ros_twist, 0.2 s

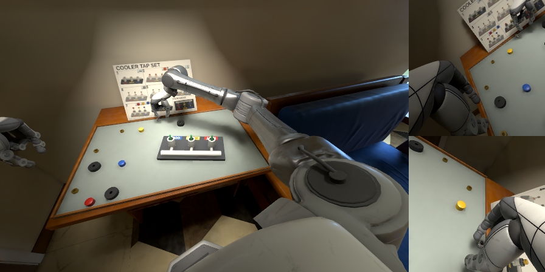R 763 -137 71, -2 0 -100, 51 86 0, 17, tips 15 28 135, 17 74 135, 7 47 80, -11 44 71. L 528 238 224, 0 0 -100, -96 26 0, 16, tips 15 -28 134, 16 -74 135, 7 -46 79, -11 -44 71. Base. Camera 127 -39 508, 62 -35 -70, -49 -87 0

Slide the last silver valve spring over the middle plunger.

right_twist: {linear: {x: 0.176, y: 0.081, z: -0.071}, angular: {x: -0.03, y: 0.01, z: -0.22}}
right_gripper: {position: 0.017}
right_thumb: {thumb_x: 0.000, thumb_y: 0.000, thumb_z: 0.000}
right_index: {index_x: 0.000, index_y: 0.000, index_z: 0.000}
right_middle: {middle_x: 0.000, middle_y: 0.000, middle_z: 0.000}
right_ring: {ring_x: 0.000, ring_y: 0.000, ring_z: 0.000}
left_twist: {linear: {x: 0.000, y: 0.002, z: -0.001}, angular: {x: 0.00, y: 0.00, z: 0.00}}
left_gripper: {position: 0.016}
left_thumb: {thumb_x: 0.000, thumb_y: 0.000, thumb_z: 0.000}
left_index: {index_x: 0.000, index_y: 0.000, index_z: 0.000}
left_middle: {middle_x: 0.000, middle_y: 0.000, middle_z: 0.000}
left_ring: {ring_x: 0.000, ring_y: 0.000, ring_z: 0.000}
cmd_vel: {linear: {x: 0.000, y: 0.000}, angular: {z: 0.00}}
